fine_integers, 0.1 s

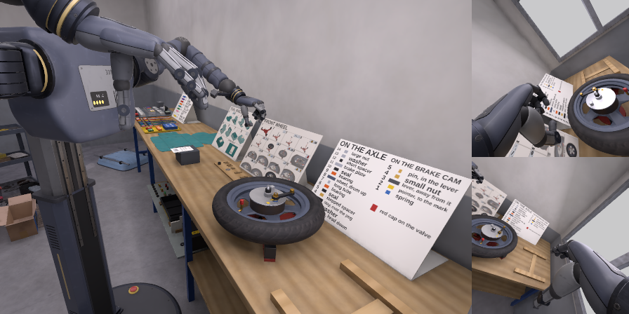R 469 -241 459, 21 15 -97, 79 55 26, 96, tips 15 -11 124, 21 103 125, 4 105 126, -13 105 122, -28 103 103. L 467 376 310, 40 -19 -90, -81 39 -44, 21, tips 16 -21 106, 17 -70 108, 7 -44 74, -10 -40 66, -21 -39 59. Base. Camera 694 -568 523, -29 89 -34, 95 32 2
46944,-24106,45908,13848,26606,3468,9600,1520,-1056,12355,2091,10303,12513,374,10480,12557,-1276,10502,12170,-2764,10315,10292,46652,37584,30961,-15156,24029,-5632,2058,1623,-2133,10615,1685,-7014,10759,666,-4368,7372,-951,-4048,6578,-2143,-3866,5941,0,0,0

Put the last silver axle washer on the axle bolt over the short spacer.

46969,-24083,45906,13847,26610,3466,9600,1517,-1092,12318,2094,10455,12496,446,10481,12563,-1280,10577,12169,-2744,10278,10311,45017,41609,27069,-15162,24761,-4763,1813,1669,-2383,10608,1690,-7038,10749,566,-4368,7377,-1051,-4045,6586,-2146,-3926,5973,-1,9,0
